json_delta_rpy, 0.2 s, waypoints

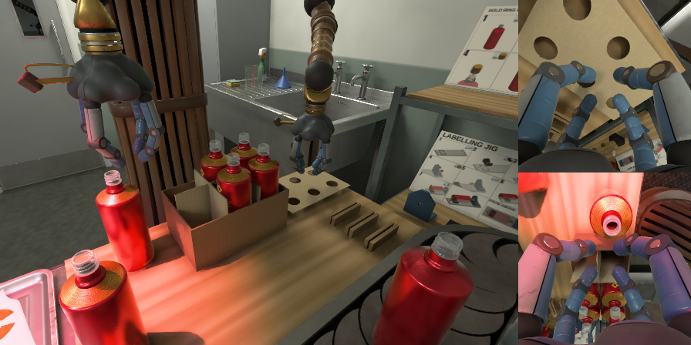R 481 -211 292, 1 0 -100, -75 67 0, 42, tips 0 -31 179, 30 0 179, 0 31 179, -30 0 178. L 457 305 107, 0 0 -100, -100 -6 0, 42, tips 0 30 179, 30 0 179, 0 -31 179, -31 0 179. Base. Camera 1022 -261 519, -73 48 -49, 54 84 1

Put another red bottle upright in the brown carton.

{"right": {"position": {"x": -7.9, "y": -32.5, "z": -4.4}, "rotation": {"roll": -0.2, "pitch": 0.2, "yaw": -0.1}, "thumb": {"thumb_x": 0.0, "thumb_y": 0.1, "thumb_z": -0.5}, "index": {"index_x": -0.1, "index_y": 0.0, "index_z": 0.0}, "middle": {"middle_x": -0.2, "middle_y": -0.5, "middle_z": 0.2}, "ring": {"ring_x": -0.3, "ring_y": 0.1, "ring_z": 0.1}}, "left": {"position": {"x": 0.0, "y": -0.5, "z": 0.3}, "rotation": {"roll": 0.1, "pitch": 0.0, "yaw": 0.0}, "thumb": {"thumb_x": 0.0, "thumb_y": -0.4, "thumb_z": 0.0}, "index": {"index_x": 0.1, "index_y": 0.0, "index_z": 0.0}, "middle": {"middle_x": 0.0, "middle_y": 0.1, "middle_z": 0.0}, "ring": {"ring_x": 0.1, "ring_y": 0.0, "ring_z": 0.0}}, "base": {"forward": 0.1, "left": 0.1, "turn_left": 0.0}}
